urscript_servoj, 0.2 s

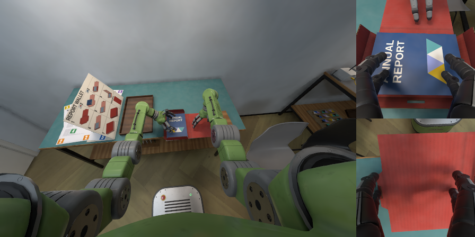R joints 5 23 40 23 43 -120 -53, 558 -237 22, -21 5 -98, 3 100 4, 126, tips 19 -74 147, 18 74 147, -18 74 147, -18 -78 145. L joints -3 17 36 29 76 -100 27, 580 -10 43, -1 -71 -71, -100 2 0, 104, tips 19 60 147, 18 -60 147, -18 -60 146, -18 60 147. Torso joints 724. Base. Head -5 55. Camera 103 -7 780, 57 -5 -82, -9 -100 0
servoj([0.0947, 0.3954, 0.6992, 0.3939, 0.7452, -2.1014, -0.9214]) # right
rq_move(0) # right
set_thumb([0.019, -0.074, 0.147]) # right
set_index([0.018, 0.074, 0.147]) # right
set_middle([-0.018, 0.074, 0.147]) # right
set_ring([-0.018, -0.078, 0.145]) # right
servoj([-0.0572, 0.3002, 0.6307, 0.5041, 1.3297, -1.7402, 0.4657]) # left
rq_move(45) # left
set_thumb([0.019, 0.060, 0.147]) # left
set_index([0.018, -0.060, 0.147]) # left
set_middle([-0.018, -0.060, 0.146]) # left
set_ring([-0.018, 0.060, 0.147]) # left
set_torso([0.724])
set_base([0.000, 0.000, 0.0000])
set_head([-0.0878, 0.9592])

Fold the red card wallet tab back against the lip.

servoj([0.0960, 0.4053, 0.6888, 0.3894, 0.7492, -2.0965, -0.9285]) # right
set_index([0.018, 0.075, 0.146]) # right
set_middle([-0.018, 0.074, 0.146]) # right
set_ring([-0.018, -0.066, 0.150]) # right
servoj([-0.0581, 0.3018, 0.6139, 0.5028, 1.3234, -1.7251, 0.4453]) # left
rq_move(46) # left
set_middle([-0.018, -0.059, 0.148]) # left
set_ring([-0.018, 0.053, 0.148]) # left
set_base([0.000, 0.000, 0.0002])
set_head([-0.0895, 0.9590])
